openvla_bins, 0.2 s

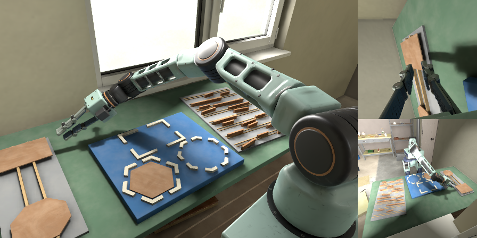R -394 46 878, -81 59 -1, 38 53 76, 22. Base. Camera 620, 4 -83 -55

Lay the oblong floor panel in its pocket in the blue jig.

106 131 134 128 135 135 41 128 128 128
